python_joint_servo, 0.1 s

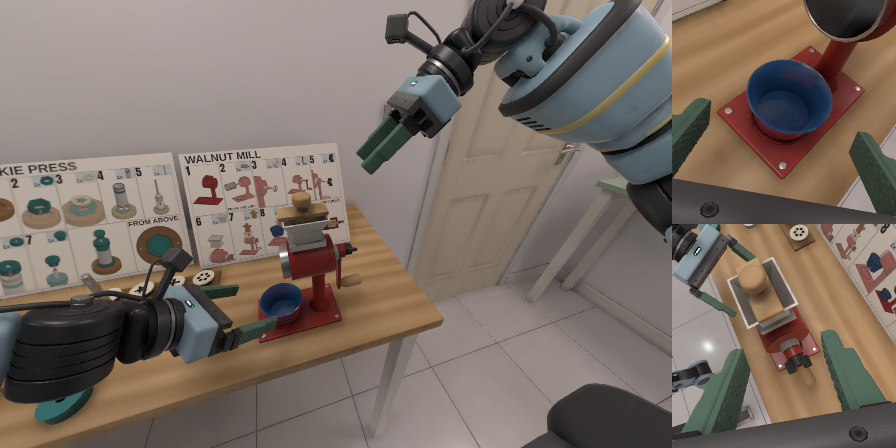R joints 138 53 -74 95 -57 82 -20, 510 -192 328, 20 63 -75, 95 -31 -1, 54. L joints 147 37 -129 126 34 -19 -104, 493 31 91, 43 -69 -59, -84 -54 1, 104. Torso joints 390. Base. Camera 204 -30 432, 78 -28 -55, -34 -94 0
right.servo_j([2.402, 0.926, -1.285, 1.665, -1.002, 1.423, -0.349])
right.gripper.move(0.054)
left.servo_j([2.566, 0.645, -2.248, 2.196, 0.600, -0.331, -1.819])
left.gripper.move(0.104)
torso.move(0.390)
base.move(0.000, 0.000, 0.000)

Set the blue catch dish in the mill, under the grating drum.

right.servo_j([2.398, 0.928, -1.287, 1.667, -1.004, 1.420, -0.351])
left.servo_j([2.680, 0.727, -2.330, 2.261, 0.684, -0.277, -1.899])
torso.move(0.391)
